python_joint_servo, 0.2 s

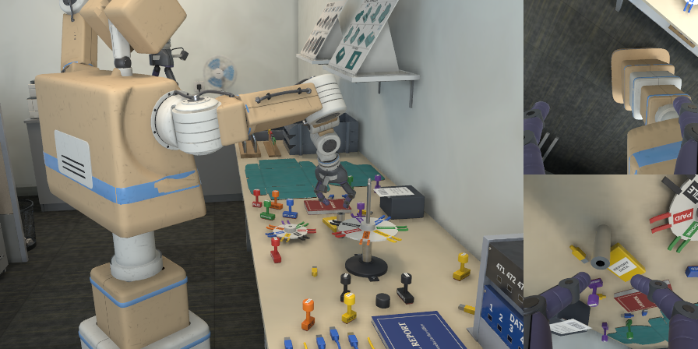R joints 98 14 -121 70 -44 0 39, 576 -152 111, 39 16 -90, -37 93 0, 42, tips 0 -29 146, 0 29 147. L joints 164 33 -118 121 -76 59 -100, 266 250 412, 0 0 -100, 0 -100 0, 126, tips 0 75 146, 0 -74 147. Torso joints 491. Base. Camera -501 -1069 635, 62 72 -29, 75 -66 -3
right.servo_j([1.711, 0.240, -2.105, 1.217, -0.774, 0.004, 0.682])
right.gripper.move(0.042)
right.move_thumb(0.000, -0.029, 0.146)
right.move_index(0.000, 0.029, 0.147)
left.servo_j([2.870, 0.577, -2.052, 2.108, -1.319, 1.028, -1.743])
left.gripper.move(0.126)
left.move_thumb(0.000, 0.075, 0.146)
left.move_index(0.000, -0.074, 0.147)
torso.move(0.491)
base.move(0.000, 0.000, 0.000)

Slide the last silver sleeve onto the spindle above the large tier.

right.servo_j([1.711, 0.243, -2.105, 1.221, -0.773, 0.002, 0.682])
right.move_thumb(0.000, -0.030, 0.146)
right.move_index(0.000, 0.029, 0.146)
base.move(0.000, 0.000, -0.001)
